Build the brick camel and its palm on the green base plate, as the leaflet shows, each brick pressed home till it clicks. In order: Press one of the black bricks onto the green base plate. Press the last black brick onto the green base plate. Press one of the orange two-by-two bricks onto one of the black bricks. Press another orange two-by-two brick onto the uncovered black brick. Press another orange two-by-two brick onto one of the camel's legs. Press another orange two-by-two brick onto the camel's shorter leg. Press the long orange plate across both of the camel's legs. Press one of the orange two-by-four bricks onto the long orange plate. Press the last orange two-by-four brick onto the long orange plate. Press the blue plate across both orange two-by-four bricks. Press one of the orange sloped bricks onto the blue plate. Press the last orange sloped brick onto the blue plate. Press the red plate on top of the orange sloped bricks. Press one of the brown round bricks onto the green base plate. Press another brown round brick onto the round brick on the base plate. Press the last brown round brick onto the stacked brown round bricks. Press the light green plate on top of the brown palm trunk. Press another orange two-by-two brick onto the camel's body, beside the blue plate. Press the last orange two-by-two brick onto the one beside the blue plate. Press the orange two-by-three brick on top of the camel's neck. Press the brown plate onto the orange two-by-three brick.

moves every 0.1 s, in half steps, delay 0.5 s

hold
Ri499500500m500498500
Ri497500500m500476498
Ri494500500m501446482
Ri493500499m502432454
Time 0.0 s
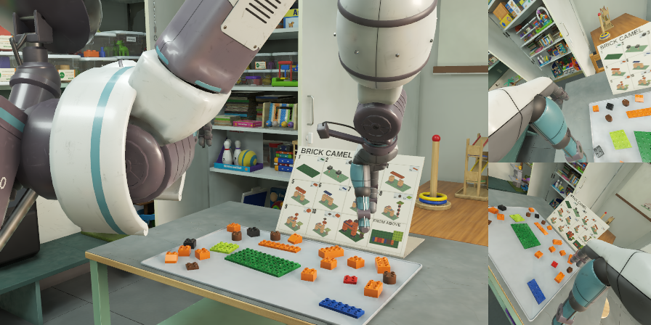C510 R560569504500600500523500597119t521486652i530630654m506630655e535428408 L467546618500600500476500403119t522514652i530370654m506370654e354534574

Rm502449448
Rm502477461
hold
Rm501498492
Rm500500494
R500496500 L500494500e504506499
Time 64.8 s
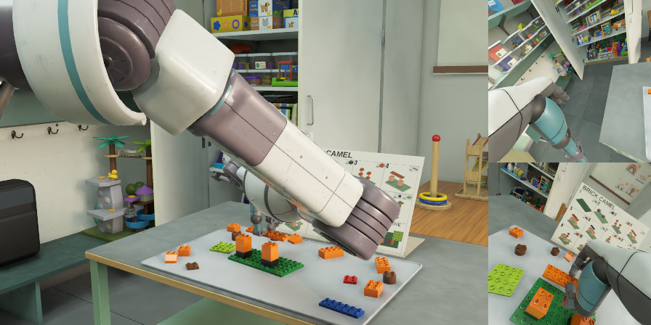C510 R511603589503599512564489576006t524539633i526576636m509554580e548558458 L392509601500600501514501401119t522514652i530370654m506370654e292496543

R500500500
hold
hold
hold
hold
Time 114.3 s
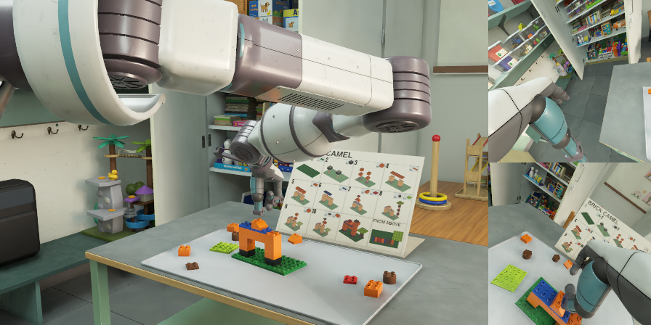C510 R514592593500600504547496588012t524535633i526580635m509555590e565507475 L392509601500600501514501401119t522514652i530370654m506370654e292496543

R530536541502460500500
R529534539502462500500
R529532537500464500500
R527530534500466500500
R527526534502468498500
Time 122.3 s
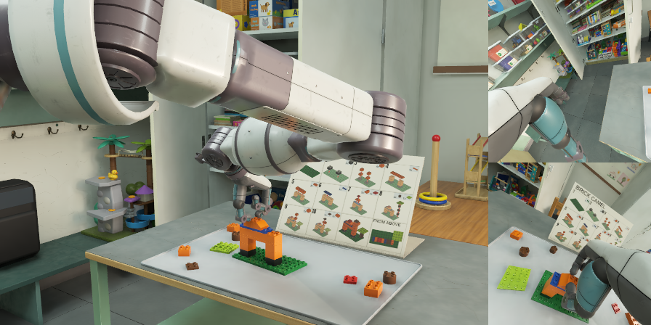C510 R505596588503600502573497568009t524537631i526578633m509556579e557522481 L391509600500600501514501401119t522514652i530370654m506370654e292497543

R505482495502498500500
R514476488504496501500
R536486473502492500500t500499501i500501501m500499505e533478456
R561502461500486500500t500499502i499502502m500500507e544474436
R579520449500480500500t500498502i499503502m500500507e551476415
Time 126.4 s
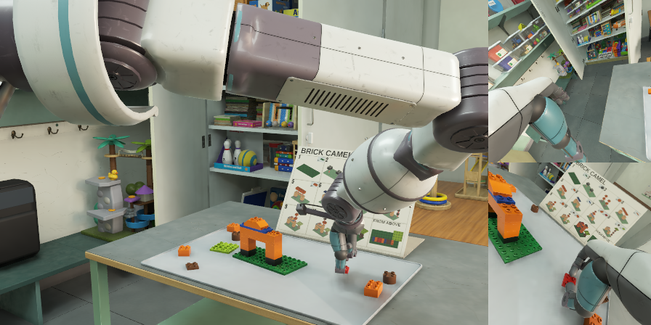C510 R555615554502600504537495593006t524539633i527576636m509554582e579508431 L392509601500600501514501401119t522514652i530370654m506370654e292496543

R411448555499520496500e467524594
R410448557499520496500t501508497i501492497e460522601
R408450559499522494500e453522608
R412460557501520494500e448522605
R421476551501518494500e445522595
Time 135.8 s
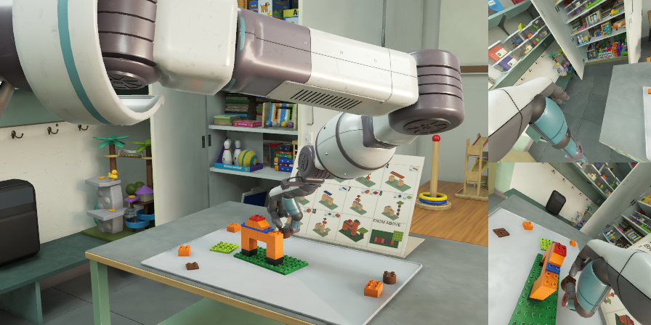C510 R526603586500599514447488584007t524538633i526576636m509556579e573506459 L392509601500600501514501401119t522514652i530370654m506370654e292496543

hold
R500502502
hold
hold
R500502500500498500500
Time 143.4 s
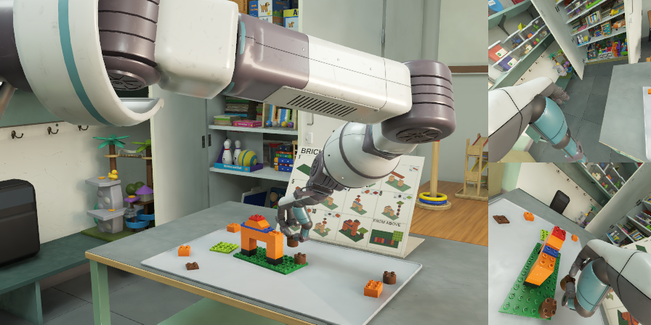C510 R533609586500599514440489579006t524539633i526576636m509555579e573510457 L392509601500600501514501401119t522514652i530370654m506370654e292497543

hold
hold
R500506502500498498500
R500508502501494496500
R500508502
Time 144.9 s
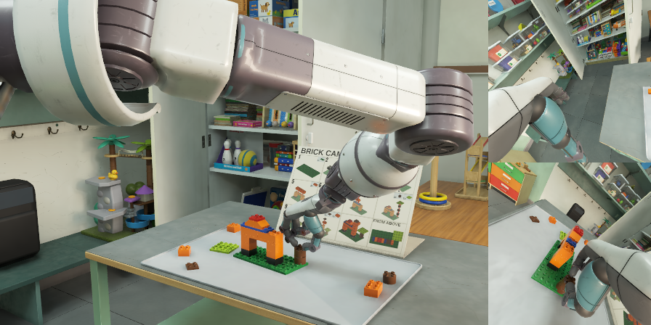C510 R535612577498599514429489569006t524539633i526576636m509555579e573513454 L392509601500600501514501401119t522514652i530370654m506370654e292497543

R500524500
R500532498
R500538498
R501538496498500500500
Re495508505
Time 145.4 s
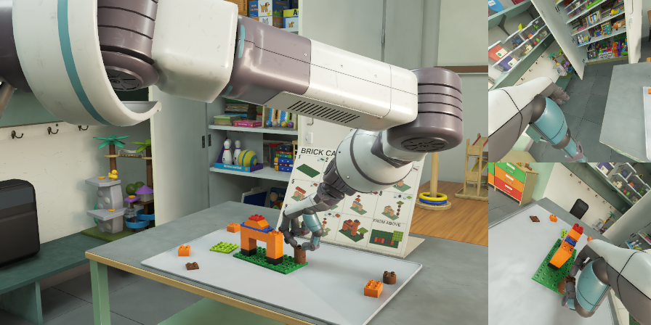C510 R535613578499600506429495570006t524538633i526576635m509555579e572513458 L392509601500600501514501401119t522514652i530370654m506370654e292497543

hold
hold
R500516498t501506499i501494499m500501499
R500500498t500502500i500498500m500501500
R500496500t500499500i500500499m500499500
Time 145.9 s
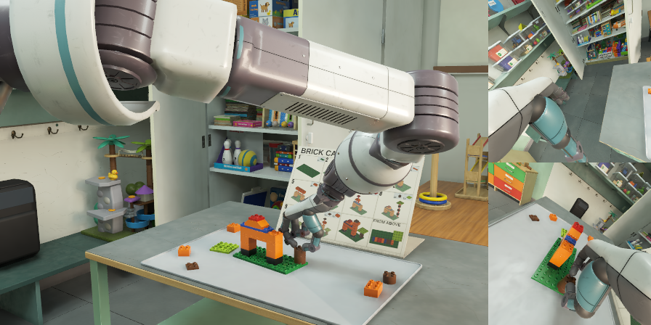C510 R535613578499600505429495570007t524538632i527576634m509555579e571514459 L391509600500600501514501401119t522514652i530370654m506370654e292497543

R500492500i500501500m500499501
R505482497502504500500t500498500
R511476492502508500500t500498500i500502500
R527484482500516500500i499503501m500499506
R540498474500524500500t500499501i499504501m500499508e518476464
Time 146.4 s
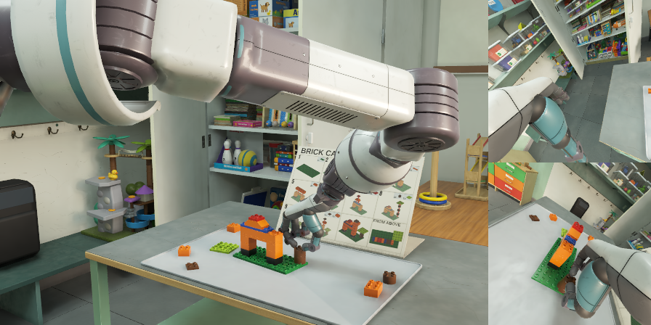C510 R535613578499600504429496570007t524538632i527576634m509556579e571513459 L392509601500600500514500401119t522514652i530370654m506370654e292497543

R556506466500532500500m500499509e519474456
R562506463500536502500m500501507e518476450
R567506460500538502500m500501505e516478448
R567512458500538502500m500501504e515476454
R567512460500538500500
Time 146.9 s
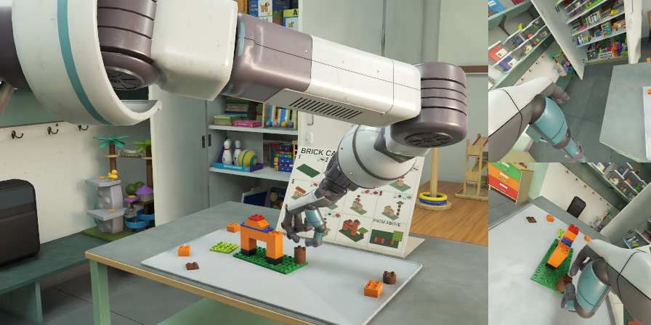C510 R539609576499600505435496576010t524536632i526579634m509554582e574509453 L392509601500600501514501401119t522514652i530370654m506370654e292496543

R567510462500538500500
R567510460500538500500
R567508460500540500500
R567510458500540500500
R567510458500540500500
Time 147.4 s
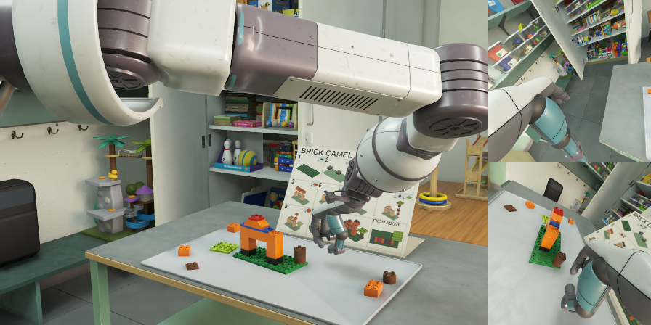C510 R555611566499600505462495592012t524535633i526581635m509554592e578503442 L392509601500600501514501401119t522514652i530370654m506370654e292496543

R567512460500538500500
R567510462500538500500
R556514466500532500500
R545518472500526500500
R524522486500516500500
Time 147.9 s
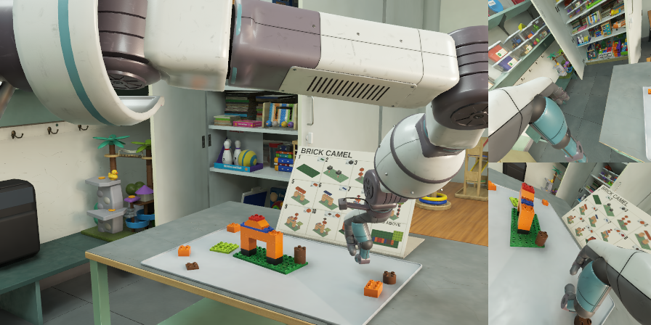C510 R572614556500600504496496600012t524535633i526581635m509554593e580500431 L392509601500600501514501401119t522514652i530370654m506370654e292496543

R511524494
R502516498
hold
hold
R500500500
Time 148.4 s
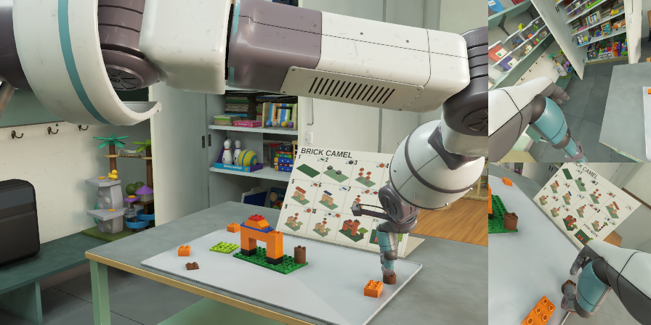C510 R585617548500600504522496597012t524535633i526581635m509554593e581501424 L392509601500600501514501401119t522514652i530370654m506370654e292496543

Rt500502500i500499500
Rt500505500i500496500
hold
Ri500496500
Ri500496500
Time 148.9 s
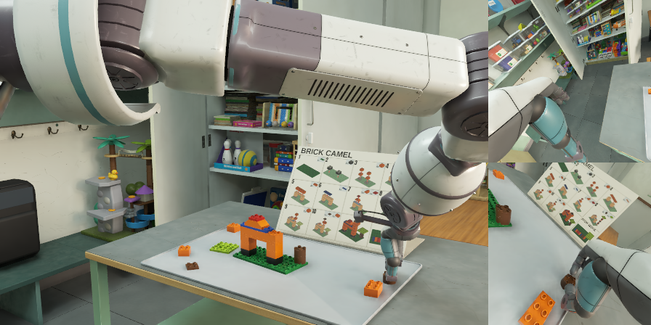C510 R587620547501600504525496597012t524535633i526581635m509554593e580502425 L392509601500600501514501401119t522514652i530370654m506370654e292496543

Rt500497500i500499500
Rt500500499i500497499m500500498
R500502500t501504497i501496497m500499496
R500500500t501507497i501493497
R498494502500502500500m500500496
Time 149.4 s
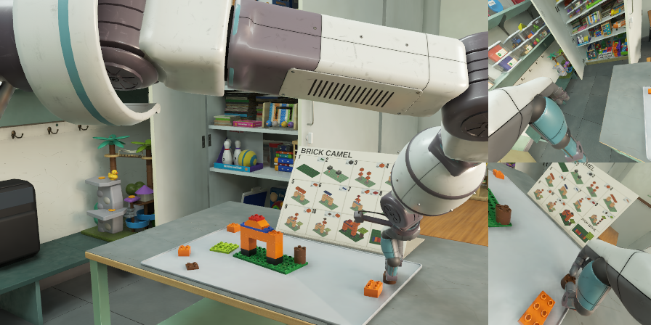C510 R587620547501600504525496597006t524539633i526577635m509554593e580502425 L392509601500600501514501401119t522514652i530370654m506370654e292496543

R493486503i501493498m500500496
R478480511500506500500m500500496e502492502
R462476521500510498500m500500496
R436476537503518496500m500500496
R416474548503524494500
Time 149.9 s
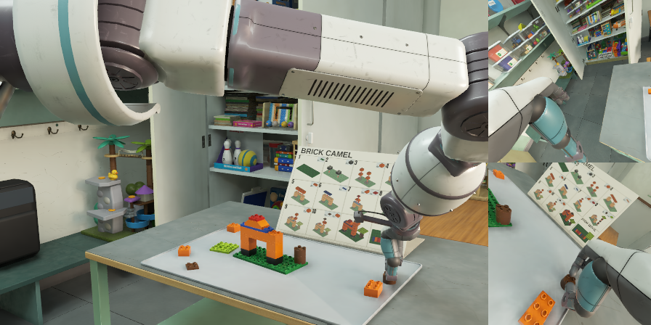C510 R587620547501600504525496597006t524538633i526576635m509554589e580502425 L392509601500600501514501401119t522514652i530370654m506370654e292496543

R402474556503528494500m500500496
R402472558503528494500
R401476556501528494500e485530571
R401476556501528494500m500502498e479528582
R401474556501528494500e474532589
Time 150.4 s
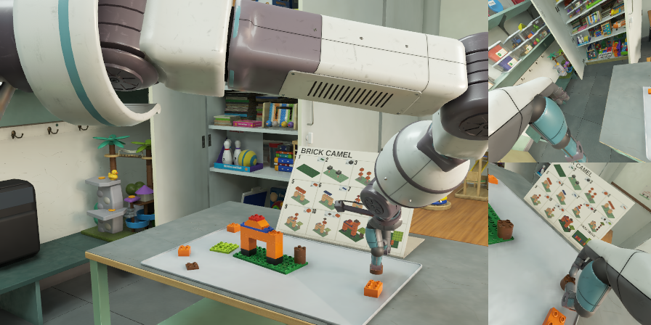C510 R575614554503600505536494593006t524538633i526576636m509554583e580504427 L392509601500600501514501401119t522514652i530370654m506370654e292497543

R403476554499526494500e468536592
R414484548499524494500e466536590
R427488541499520494500e468528578
R447502528499514496500
R467512519498508498500
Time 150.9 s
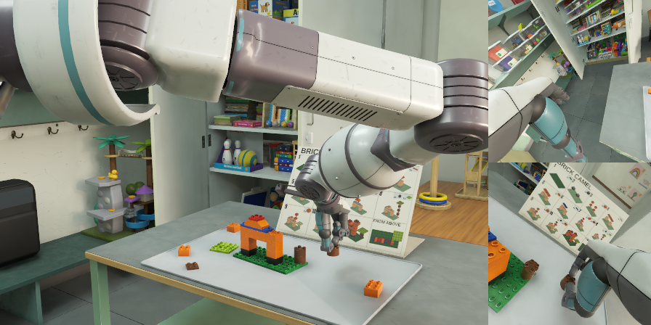C510 R550606568509599506558490581007t524538633i526576636m509556579e576512445 L392508601500600501514501401119t522514652i530370654m506370654e292496543

R487512508
R494506501500502500500
hold
R500500500
hold
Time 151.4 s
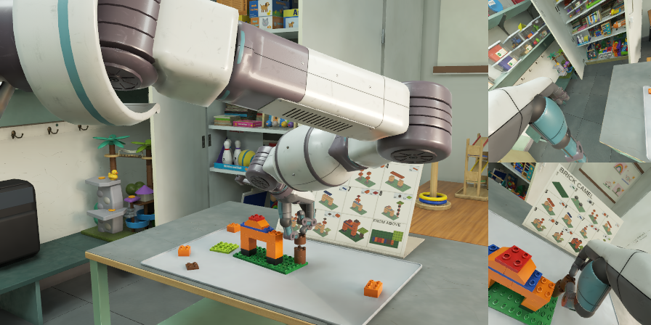C510 R534605577513599503569488571007t524538633i526576636m509556578e568519462 L392509601500600501514501401119t522514652i530370654m506370654e292496543

hold
R502504498500498498500
R507508497503496496500
R507510497
hold
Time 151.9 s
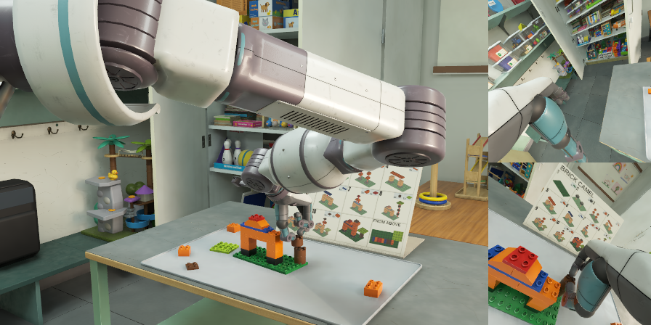C510 R533606577513599503570488570007t524538633i526576636m509556578e568520463 L392509601500600501514501401119t522514652i530370654m506370654e292496543

R502504500
R504502501
R506502499499500504500
R508502499500500510500
R508502499500500512500
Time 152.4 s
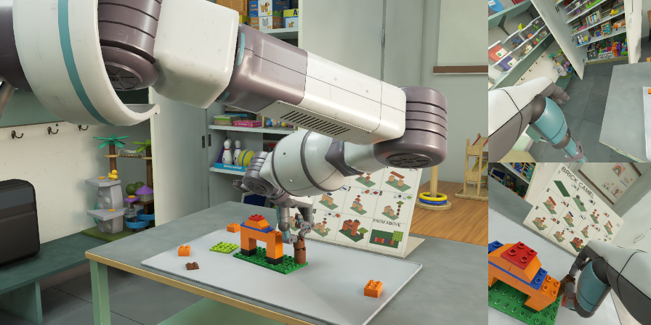C510 R535607577515599505569486571007t524538633i526576636m509556578e568520462 L392509601500600501514501401119t522514652i530370654m506370654e292496543

R506504501500500512500t500506498i501493496
R504508501500500510500
R502514500499500508500
R502520500
R502524500
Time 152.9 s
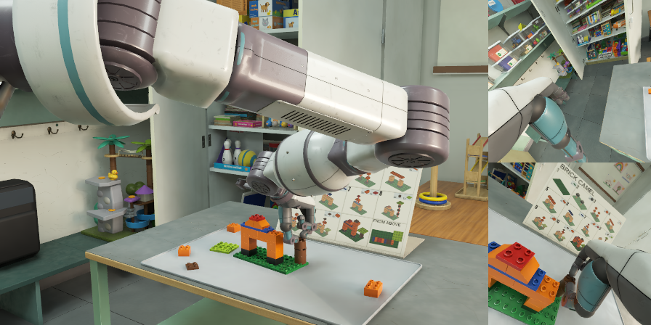C510 R535607577511599505569489571007t524538633i526576636m509556578e568520461 L392509601500600501514501401119t522514652i530370654m506370654e292496543

R500530498
R500536500e495508505
hold
R500534500
hold
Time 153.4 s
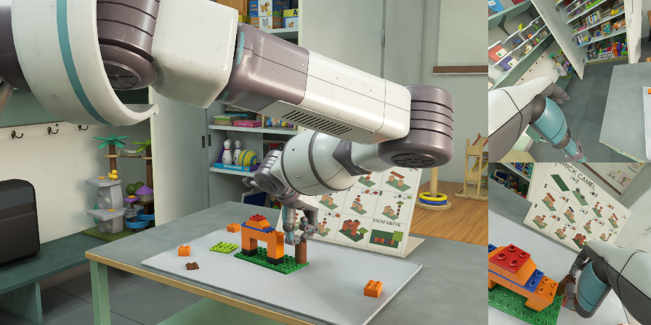C510 R536609577504600504570494571007t524538632i527576635m509556578e569520459 L392509601500600501514501401119t522514652i530370654m506370654e292496543

hold
R500516500t501505500i501494499
R500502500t500502500i500498500
R500496500t500499500i500500499
R500492500i500501500
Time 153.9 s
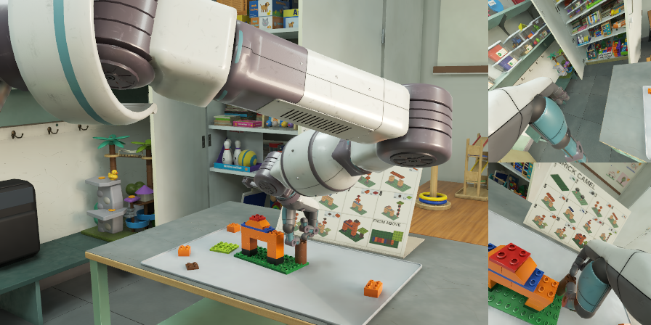C510 R536609577504600505570494571008t524538631i527577633m509556578e569519459 L391509600500600501514501401119t522514652i530370654m506370654e292496543

R498480502502500500500t500498500
R491468505i500502500
R478456513502498500500t500496500i499505500m500499504
R462448525500494500500t500492502i498509501m500498508e496482524
R442444538498490500500t500489502i498511502m500498509e489484543
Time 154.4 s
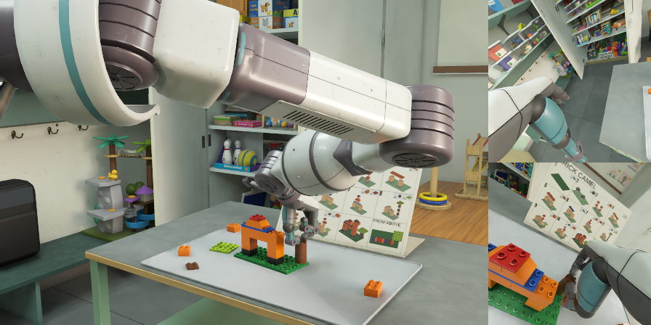C510 R536609577504600504570495571008t524538631i527577633m509556578e569519459 L392509602500600500514500401119t522514652i530370654m506370654e292497543

R424448549498488500500t500488506i498512504m500499509e479490558
R411458553498486502500t500492504i498509504m500500507e470500566
R410464557500486502500e465502570
R408484557498486502500e459510573
R408508557498488500500e453518572
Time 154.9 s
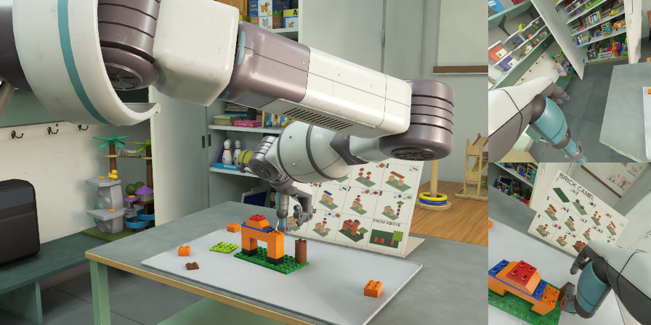C510 R531598580504600505568494573017t524532632i526584634m509554584e570517460 L392509601500600501514501401119t522514652i530370654m506370654e292496543

R415532554500488500500e447526567
R422558549500488500500e447534557
R431576542500488502500e446542550
R435580539500490502500e447544544
R445576532500492500500e450542537
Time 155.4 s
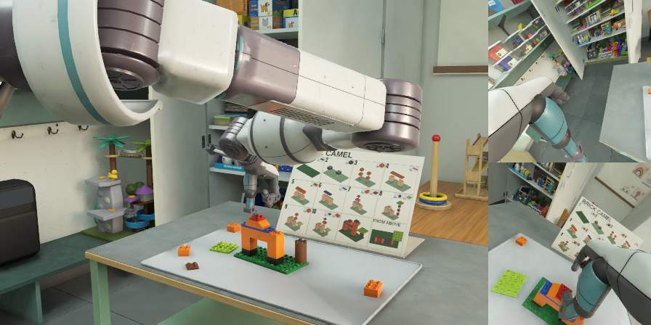C510 R508590594502600504559496581032t524522637i524595639m509554592e562516477 L392509601500600501514501401119t522514652i530370654m506370654e292497543

R451568529500492500500e453536531
R466554521e465526519
R480544509502496500500e478522511
R492526501502498500500
R500510500
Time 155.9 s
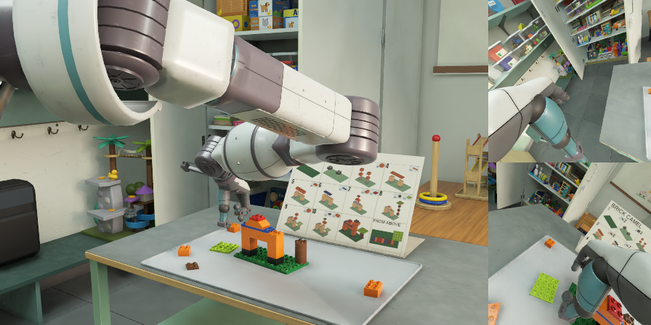C510 R488607606502600503550497586032t524522637i524595639m509554592e546527494 L392509601500600501514501401119t522514652i530370654m506370654e292497543

hold
hold
hold
hold
R501520496
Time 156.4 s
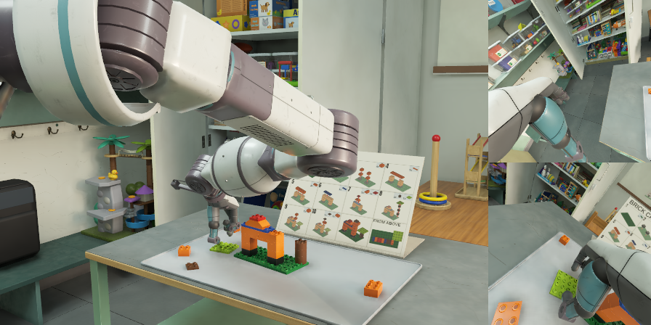C510 R483616609502600503547496588032t524522637i524595639m509554592e540531497 L392509601500600501514501401119t522514652i530370654m506370654e292497543

R503538492498500500500
R501540492
R500520500
R500506502
hold
hold
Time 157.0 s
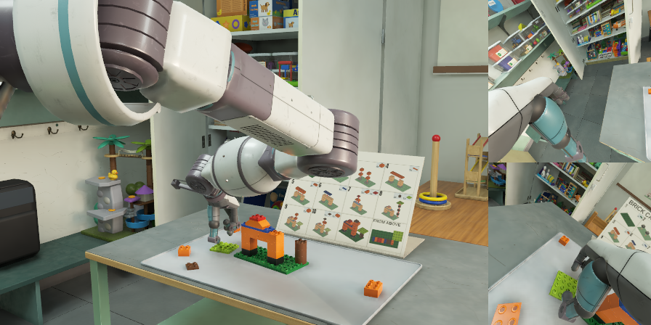C510 R483618609502600503548496588032t524522637i524595639m509554592e540533496 L392509601500600501514501401119t522514652i530370654m506370654e292497543

hold
Rt501502496i501499497
Rt501506496i501495497
Rt500501499
Rt499503500i500496500
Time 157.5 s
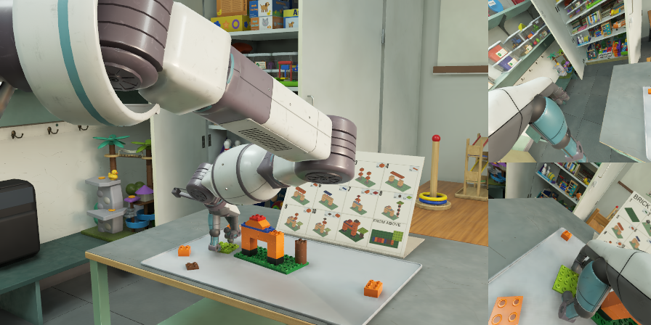C510 R483622609502600503548497588032t524522637i524594638m509554592e539534496 L392509601500600501514501401119t522514652i530370654m506370654e292497543

Rt499506500i501492500m500500497
Rt499510499i501490499m500499496
R500500500t500510498
R500494500m500500496
R502484498500500500500m500500496
R504468499m500500496e512480498
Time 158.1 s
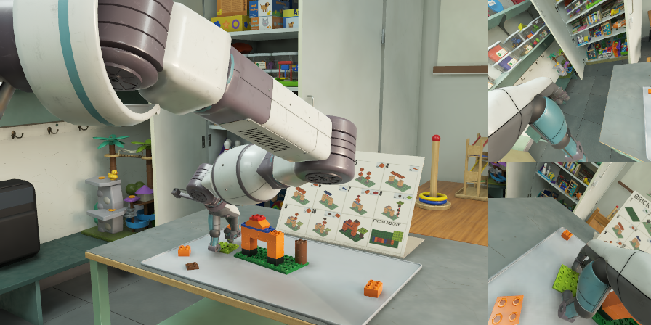C510 R483622609502600503548497588031t524522635i524595637m509554592e539534496 L392509601500600501514501401119t522514652i530370654m506370654e292497543

R509452495500502500500i502490497m500500496e519472497
R518428491500504502500e530462490
R529414484m500500496e539458482
R535402483500504502500e544452478
R538404479498506502500e542452476
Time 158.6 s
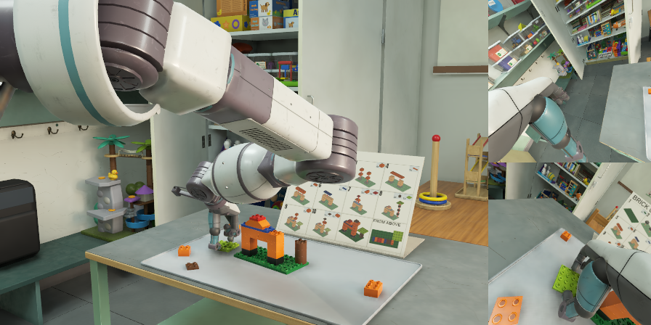C510 R484619608502600503548497588031t524523636i524594638m509553585e540533496 L392509601500600501514501401119t522514652i530370654m506370654e292497543

R547414473497508504500m500501498e545456468
R560426467497508504500e549460459
R575452457497512506500e551470445
R584474452497514506500m500502499e550478437
R591494447497514506500e547482430
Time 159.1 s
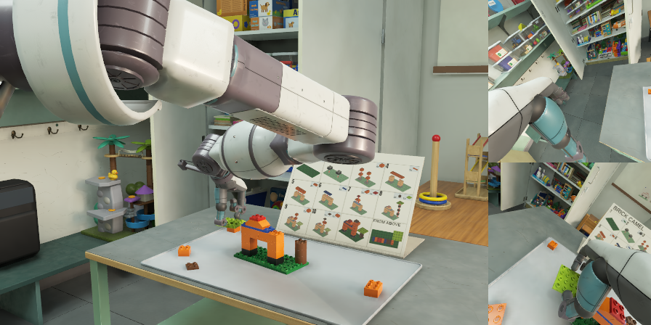C510 R490600605501600503550497586031t524523636i525594638m509553581e548524493 L392509601500600501514501401119t522514652i530370654m506370654e292496543

R593504445497514506500e545486428
R593510447499514504500e541488427
R589520449499512504500e535492432
R584534450499512504500e530494434
R580544453499512506500
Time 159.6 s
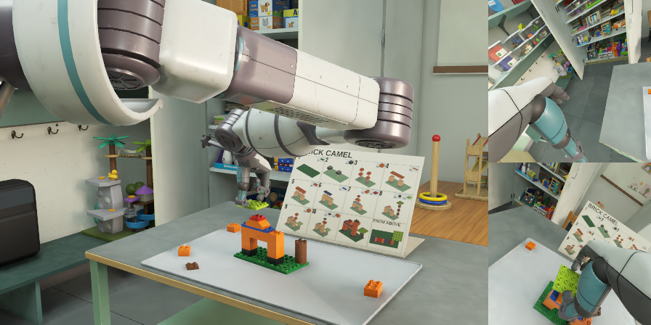C510 R509587593497600502559501580032t524523636i525594638m509556578e562515477 L392509601500600500514500401119t522514652i530370654m506370654e292496543

R565552461499510504500
R549548473500508502500
R527544484
R513536492
R502520498500500500500
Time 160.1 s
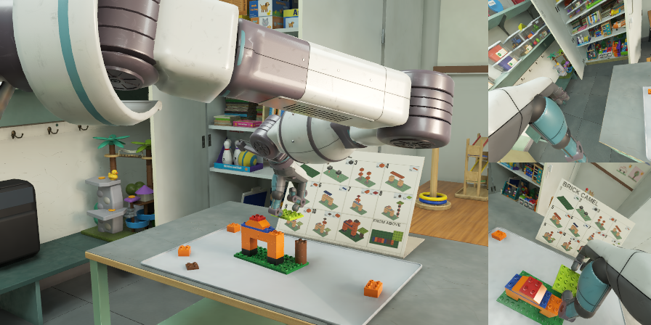C510 R529592582493600502567504574032t524523636i525594638m509556578e570513463 L392509601500600501514501401119t522514652i530370654m506370654e292496543

R500508500
hold
hold
R494506497502500500500
R488510496502500502500
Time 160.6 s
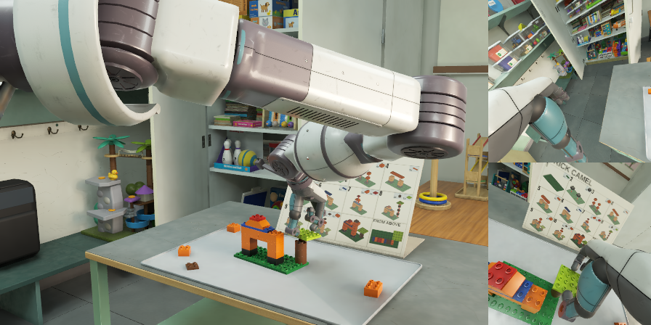C510 R538603577491600502570505571032t524523636i525594638m509556578e572516455 L392509601500600501514501401119t522514652i530370654m506370654e292497543

R490512497502500502500
R496506499
R498504500
R498504500
hold
R496504499
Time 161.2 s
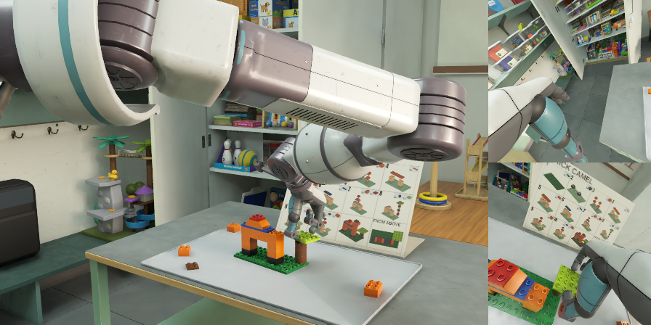C510 R537604576490599502571505571032t524523636i525594638m509556578e572517455 L392509601500600501514501401119t522514652i530370654m506370654e292497543

R494506499499500496500
R492506501500500490500
R492506501500500488500e494502515
R494506499500500488500e496500514
R496508499500500490500
R498512500499500492500
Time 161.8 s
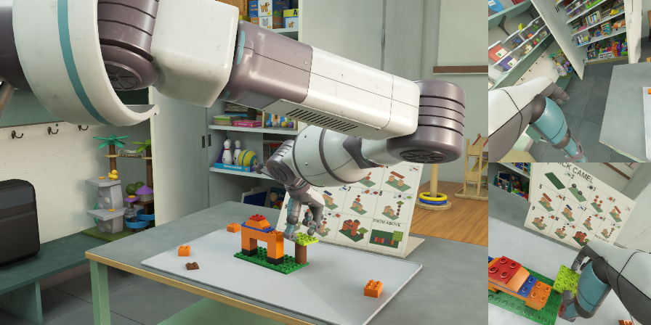C510 R536605576490599503571505571032t524523636i525595638m509556578e572517455 L392509601500600501514501401119t522514652i530370654m506370654e292497543

R498518500
R500524500
R500528500
R500532498
hold
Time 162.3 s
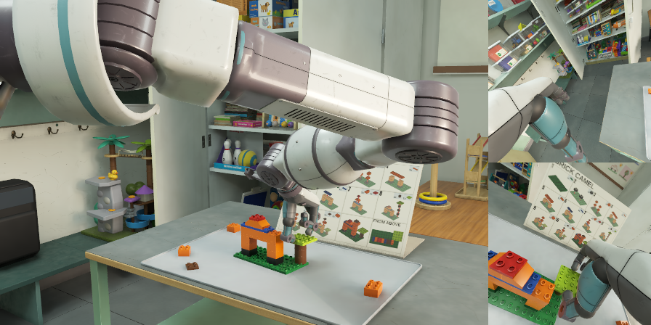C510 R535606576500600503571497571032t524523636i525595637m509556578e570518458 L392509601500600501514501401119t522514652i530370654m506370654e292497543

hold
hold
hold
R500514500
R500500500
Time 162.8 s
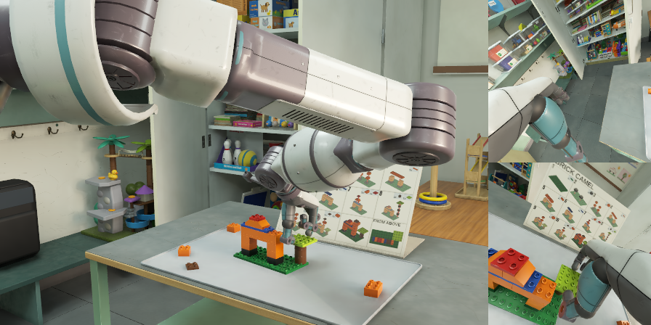C510 R535607576501600504571496571032t523523634i524596636m509556578e570519458 L391509600500600501514501401119t522514652i530370654m506370654e292496543

R500498500
hold
hold
hold
R500498500t501508498i501491498
Rt500504499i500496499
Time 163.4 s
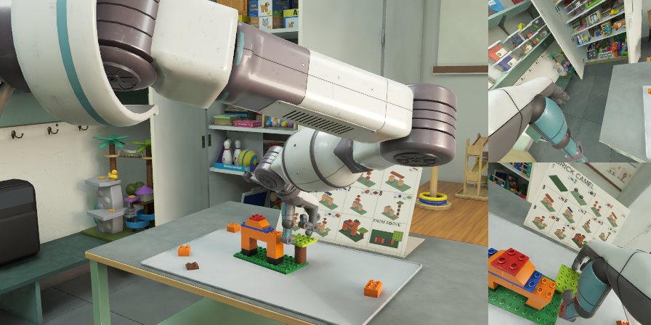C510 R535606576501600504571497571032t523523635i525595637m509556578e570519458 L392509601500600500514500401119t522514652i530370654m506370654e292497543

R500496500t499500500i500501500
R500496500t500499501i500501501
R500484500t498499502i499502503
R500476500t499497505i499503505m500499504
R500480500i499502504m500498509
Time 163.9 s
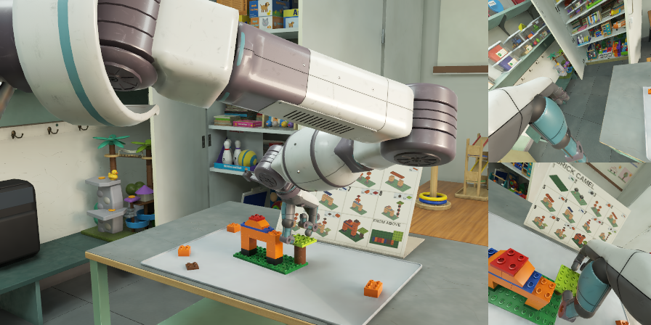C510 R535606576501600503571497571032t524523636i525594637m509556578e570519458 L392509601500600501514501401119t522514652i530370654m506370654e292497543

Rt499498503i499500502m500498509
R500502500m500499509
R500502500m500500506
R500500502t502503495i501498497m500501505
R495492507t502506492i501495493e499492508
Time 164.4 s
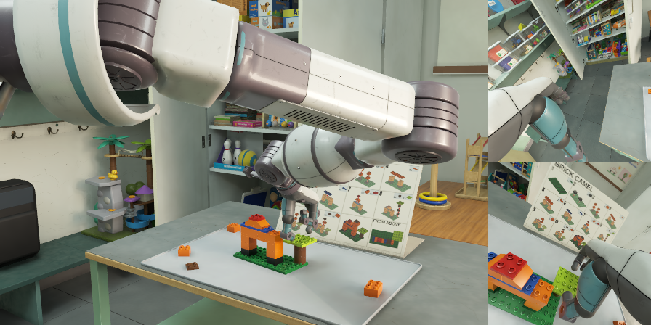C510 R535603576501600503571497571035t523521638i524597640m509556579e571518458 L392509601500600501514501401119t522514652i530370654m506370654e292496543

R489484517t502509493i502492493
R478474535500498500500t501511496i502490496
R466470551i501490499
R457462572500496500500i500495500
R451460584t500503500i500496500e464498577
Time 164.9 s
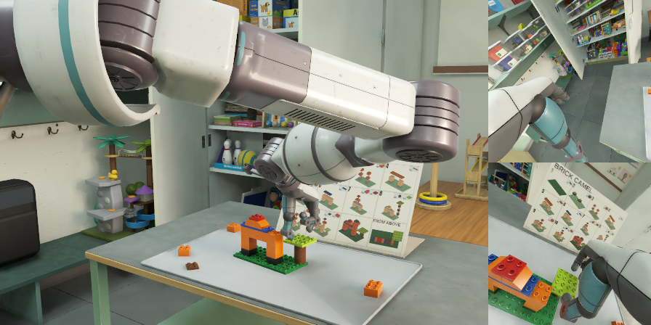C510 R535602576501600503571497571034t523521639i523596641m509554592e571517458 L392509601500600501514501401119t522514652i530370654m506370654e292496543

R446470591500496498500t500499500e457500584
R444486591500496498500t500501500i500498500e448506587
R444510589i500499500e443516584
R446524589500496500500t500501499i500497499m500500499
R446538587t500499500i500499500m499500500
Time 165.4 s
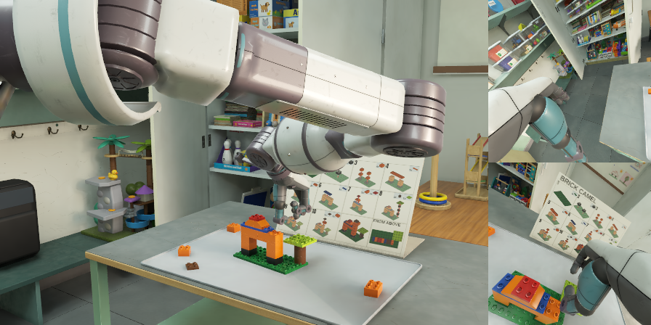C510 R529595586501600503570497572016t524533633i526583635m509555593e567517467 L392509601500600501514501401119t522514652i530370654m506370654e292496543

R449544585502496498500t500501500i500499500
R449546585502496498500i500501501
R449548583502496498500i500501500e419522569
R447546585502496498500e413518568
R449546583502496498500e405518564
